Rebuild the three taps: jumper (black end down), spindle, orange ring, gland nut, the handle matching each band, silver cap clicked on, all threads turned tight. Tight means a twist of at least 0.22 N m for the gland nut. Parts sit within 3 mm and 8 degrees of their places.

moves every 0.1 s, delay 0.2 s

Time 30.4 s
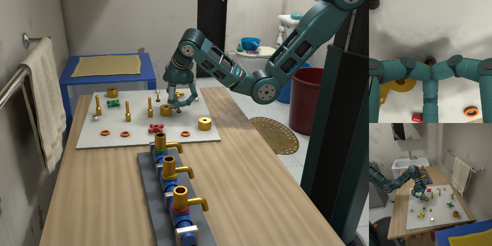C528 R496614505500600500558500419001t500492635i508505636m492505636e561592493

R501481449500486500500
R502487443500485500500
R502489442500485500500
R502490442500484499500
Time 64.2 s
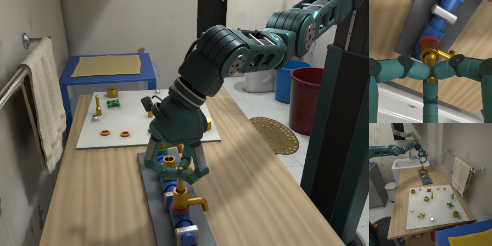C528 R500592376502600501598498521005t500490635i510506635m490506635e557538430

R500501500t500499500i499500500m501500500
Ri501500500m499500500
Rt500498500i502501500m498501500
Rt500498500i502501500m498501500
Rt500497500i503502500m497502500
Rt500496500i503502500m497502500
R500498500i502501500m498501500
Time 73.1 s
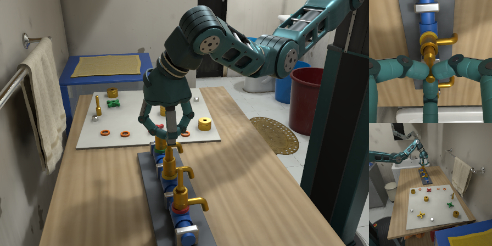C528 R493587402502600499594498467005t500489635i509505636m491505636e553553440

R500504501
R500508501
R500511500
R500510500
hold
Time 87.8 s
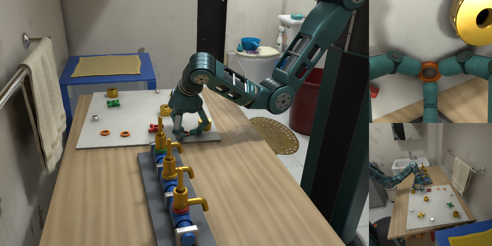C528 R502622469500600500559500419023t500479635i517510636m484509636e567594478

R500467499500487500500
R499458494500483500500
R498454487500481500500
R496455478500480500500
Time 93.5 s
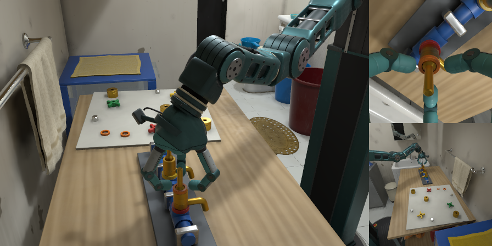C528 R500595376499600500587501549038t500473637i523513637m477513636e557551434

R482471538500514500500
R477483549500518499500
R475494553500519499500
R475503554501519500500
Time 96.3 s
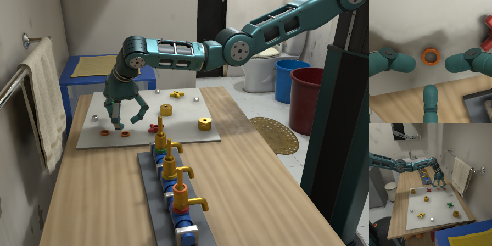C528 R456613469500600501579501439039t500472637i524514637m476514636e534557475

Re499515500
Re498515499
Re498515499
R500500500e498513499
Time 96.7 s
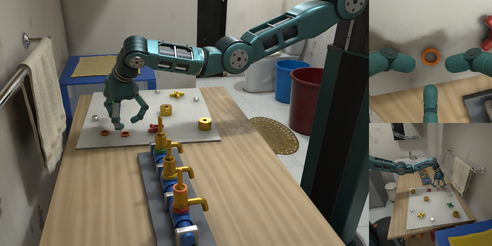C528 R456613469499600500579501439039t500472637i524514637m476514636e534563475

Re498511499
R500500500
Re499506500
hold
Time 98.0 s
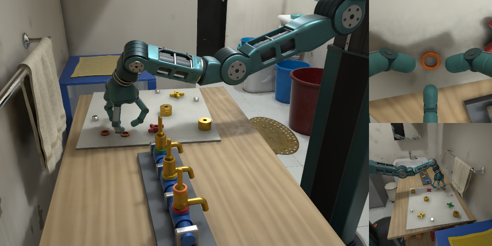C528 R456619469500600501579500439036t500474637i523513637m477513637e534571475

Rt500503500i495497500m504497500
Rm504498500
Rt500498500i499500500m501500500
Rt500501498i497498497m503498497
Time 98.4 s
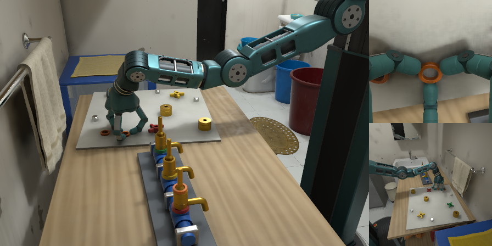C528 R456623469500600500579500439025t500479637i517510637m481511637e534572475

Rt500504497i493496495m507496495
R500500500t500506496i492495494m508495494
R500493500t500505497
R500484499i493496496m507496496
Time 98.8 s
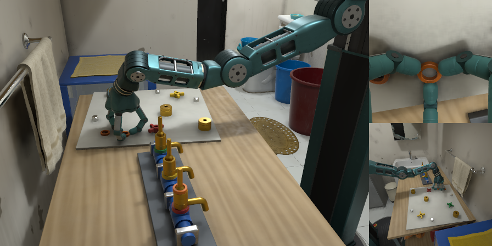C528 R456623469500600500579500439024t500479636i516509636m483510636e534572475

R500470498
R502460496500499500500
R507452488500495500500
R512451479500491500500
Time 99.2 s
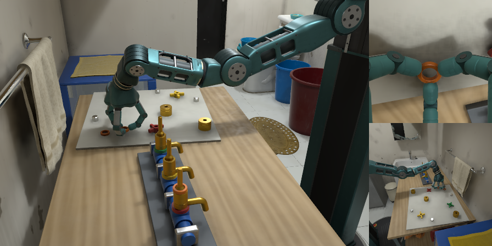C528 R456617468500600500579500439023t500480635i516509635m483510635e533570475

R518456468500486500500
R522463461500483500500
R524471455500481500500
R525478454500480499500
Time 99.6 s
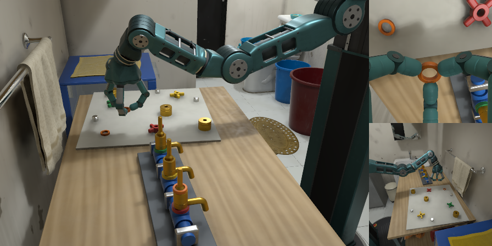C528 R462596458499600500587501451023t500480635i516509636m483510635e534568468

R526483453500480499500
R527486452500480499500
R527487452500480500500
R526488453500480500500
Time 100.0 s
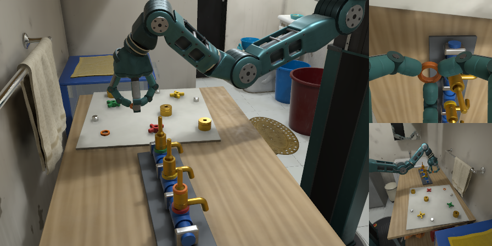C528 R471588442499600500597500474023t500480635i516509636m483510635e537568461

R526488453500480500500
R526489453500480499500
R526491453500480500500t500504498i493495495m506495496
R525496456499481500500
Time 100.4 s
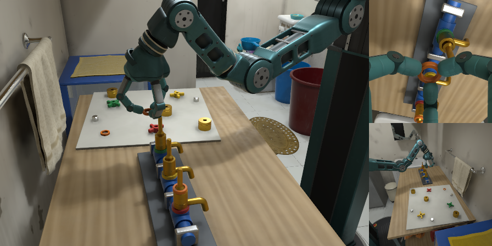C528 R482583422499600500600501503023t500480635i516509636m483510635e542567451

R519505466499485500500i493495495m506495496
R512512479500491499500i493495496m506495496
R505511491500496499500i493495496m506495496
R501505497i494495495m506495496
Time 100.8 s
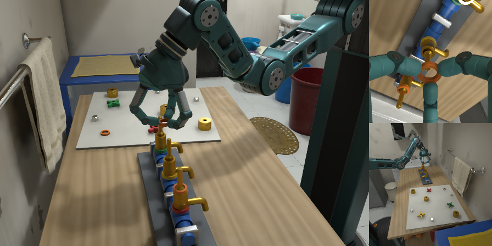C528 R492582404499600500595501530023t500480635i516509635m483510635e549566442

Ri494495495m506495496
Ri494494495m506495496
Rt500507496i490493493m510493494
R500503501t500515490i480487483m520487484
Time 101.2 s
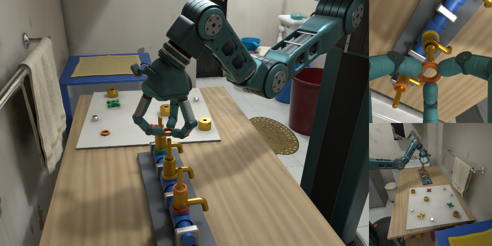C528 R493584402500600500595500532023t500480635i516509635m483510635e549566442

R500506501501500501500t500523482i472482469m528482470
R501509501t500524481i471482467m529482468
R501509500t500524480i471482467m529482468
R500511500i471482467m529482468
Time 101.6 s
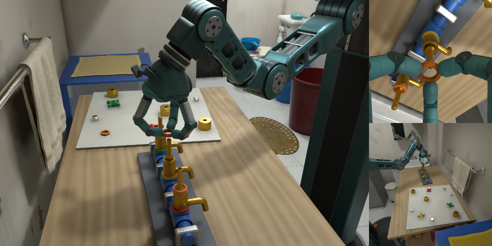C528 R493585402500600500595500532022t500480636i516509635m483510635e549567443

R500513500t500524479i471482467m529482468
R500518500i471482467m529482468
R500522500i471482467m529482468
R500523500i471482467m529482468
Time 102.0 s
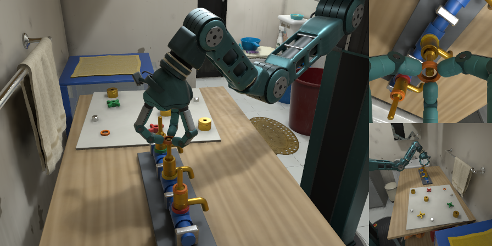C528 R493590402499600501595500532022t500480636i516509635m483510635e551572443

R500521500i471482467m529482468
R500517501i471482468m529482468
R500513501i471481468m529482468
R500513500i471481468m529482468
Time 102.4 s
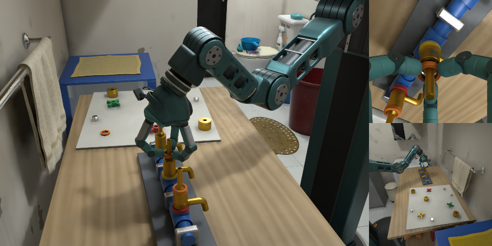C528 R493598402499600501595500532022t500480636i516509635m483510635e552576445

R500515500501500499500i471481468m529481468
R499516500
hold
hold
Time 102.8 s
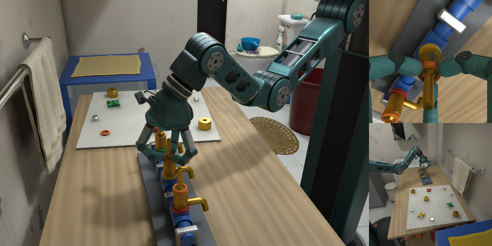C528 R493600402498600500595502532022t500480635i516509635m483510635e553577445

R499508500t500519486i475486478m525486478
R500502500t500507496i490494494m510494494
R499501500t500499500i499500500m501500500
R500501500t500498500i501500500m499500500
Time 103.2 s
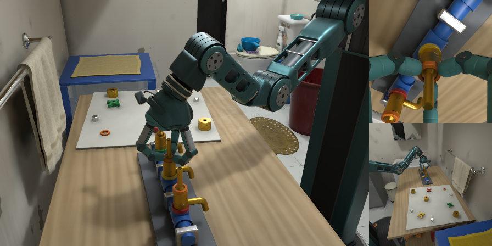C528 R493600402499600500595501532022t500480636i516509635m483510635e553577445

Rt500498500i502501500m498501500
Rt500498500i502501500m498501500
Rt500495500i505503500m495503500
R499499500t500496500i504502500m497502500
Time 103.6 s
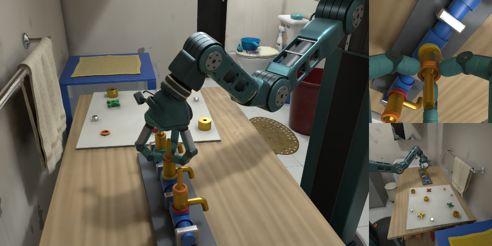C528 R493600402499600501595500532025t500478636i517510635m482510635e552576445

R500493500t500495501i505503501m496503501
R500484500t500498501i504502501
R500472500
R499462501
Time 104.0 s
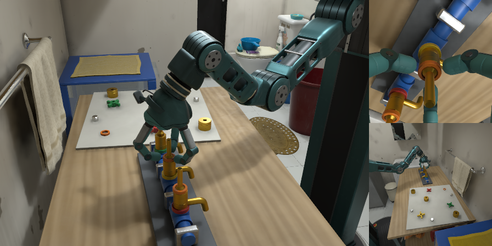C528 R493597402500600501595500532037t500472636i522513636m477513636e552575444

R494462508500501500500
R487469517500502501500
R478485529499504501500
R470501539499505502500
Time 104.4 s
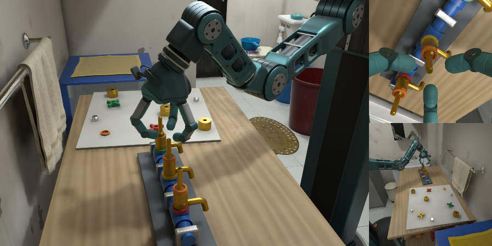C528 R491583406499600501595501530038t500472637i524514636m477514636e548566444

R466513544499506502500
R465517544499506503500
R466519544499505503500
R467520544500505503500
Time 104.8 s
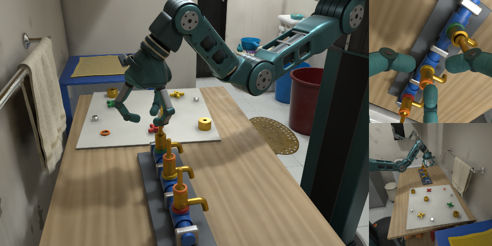C528 R477586422496600499597504523039t500472637i524514636m477514636e542569454

R467519544500506503500
R467519544499506503500
R467519543499506503500
R466518543499506503500
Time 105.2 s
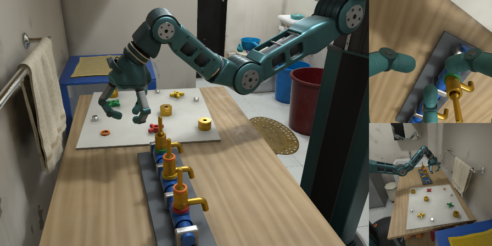C528 R464594440492600499599508515039t500472637i524514636m477514636e537572465

R466518543499506503500
R467519543498505503500
R468522542499505503500
R471525538499505503500
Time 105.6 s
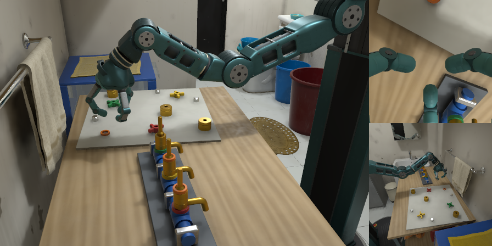C528 R451601456489599498599511508039t500472637i524514636m477514636e534571473

R479525527499504502500
R488523515
R495514505500501501500
hold
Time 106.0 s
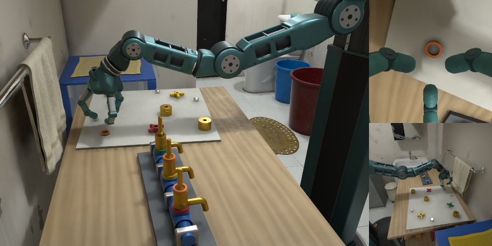C528 R441611470487599497599513502039t500472637i524514636m477514636e530567482

hold
hold
R500510500
R500521499t500505500i498499501m502499500
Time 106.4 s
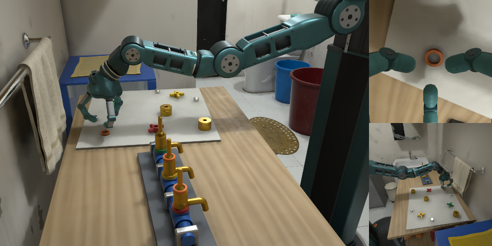C528 R440613470486599498599514501039t500472637i524514636m477514636e530567483

R500525499t500507500i496498501m504498500
R500519499i496498500m504497500
R500511500500500501500t500504500i495497500m504497500
Rt500503500i495497500m504497500
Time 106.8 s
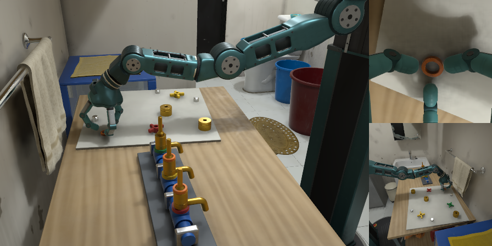C528 R440621470486599498599514501030t500478637i521512637m479512637e531568483

Rt500503500m504497500
Rt500503500i495497500m504497500
Rt500500499i498499499m502499499
Rt500501497i495497496m504498496
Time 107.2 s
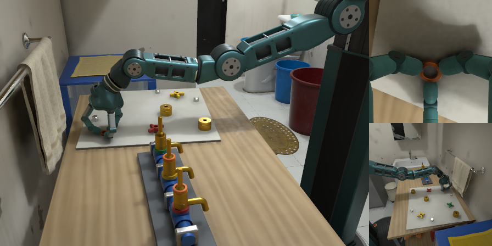C528 R440622470485599498599515501023t500481637i517510637m483510637e531569483

R500500500
R500494500t500503498m504498497
R500486500i495497497m505497498
R501475500t500504498m505497497
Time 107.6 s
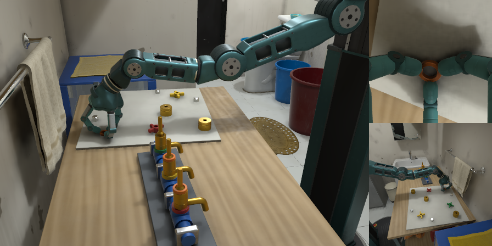C528 R440622470486599498599514501022t500480636i516509636m484510636e531570483

R502465499t500505497i494496496
R506456494m506496496
R512452488t500506497i493495495m507495495
R521455480
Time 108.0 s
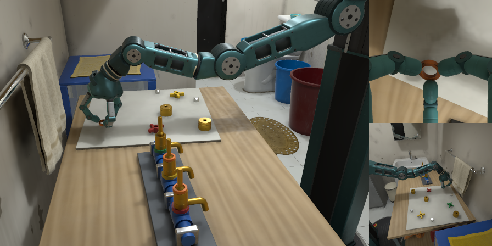C528 R441611470485599498599515501022t500480636i516509636m484509636e531569482

R529462474501499499500
R535472469
R537479466500499499500
R539485464500499499500
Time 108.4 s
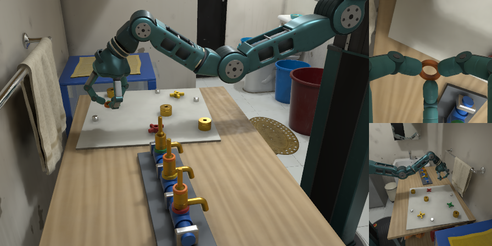C528 R452592460485599498599515502022t500480636i516509636m484509636e533571476

R540489464
R541491463500499499500
R540491463
R539491464500499499500
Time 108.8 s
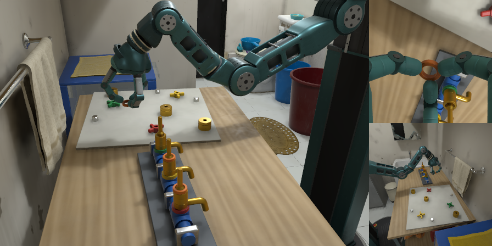C528 R466587447485599498599515503022t500480636i516509636m484509636e538575469

R537491466t500506496i493495495m507494495
R531493472i493495495m507494495
R522495480i493495495m507494495
R511498490i493494495m507494495
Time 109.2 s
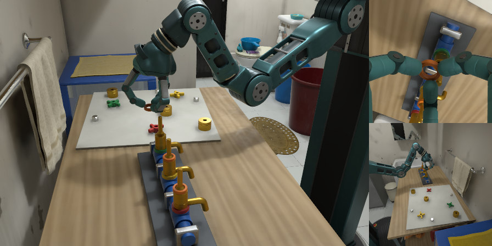C528 R483583431486599497599515504022t500480636i516509636m484509636e545579456

Ri493494495m507494495
Ri494494495m507494495
R499500501500499499500i494494495m507494495
R500500500i494494495m507494495
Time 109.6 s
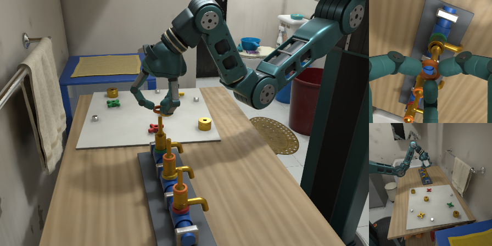C528 R486583429486599497599514504022t500480636i516509636m484509636e547579454

R500500500500500500500i494494495m507494495
Ri494494495m506494495
Ri494494495m506494495
R501501500498500500500i494494495m506494495
R502502500495500500500i494494495m506494495
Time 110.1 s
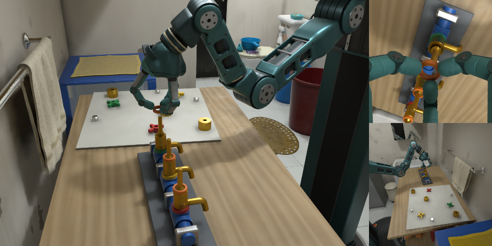C528 R486583429486599497599514504022t500480636i516509636m484509636e547578454

R502502501493499499500i494494495m506493495
R501502501494499499500i494494495m506493495
Ri494494496m506493495
Ri494494496m506493495
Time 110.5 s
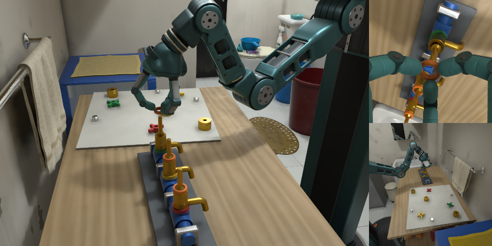C528 R487583429487599490599513504022t500480636i516509636m484509636e546580457

R500500500i494494496m506493495
Ri494494495m506493495
Rt500509494i491492492m509491492
R500501501499500500500t500517488i481486482m520486482
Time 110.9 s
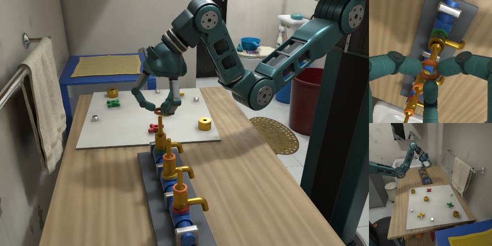C528 R487584429487599489599513504022t500480636i516509636m484509636e546581457

R500503500t500521484i476484476m524483476
R500506500i476483476m524483475
R500509500t500521483i475483476m525483475
R500511500t500522482i475483475m525483475
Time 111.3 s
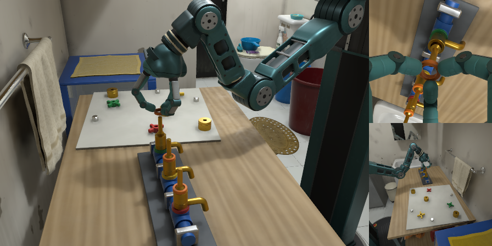C528 R487585429487598488599513504022t500480637i516509636m484509636e547582458

R500513500t500522481i475483474m526482474
R500518500i474483473m526482473
R500522500t500523480i474482473m526482473
R500523500t500523479i474482472m527482472
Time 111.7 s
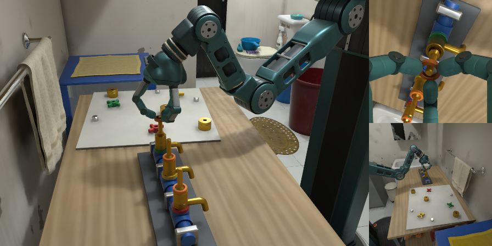C528 R487589429487599488599513504022t500480637i516509636m484509636e548584458

R500521500t500524478i473482471m527482471
R500517500i473482471m527481471
R500513500t500524477i472482470m528481470
R500513500t500525476i472481469m528481469
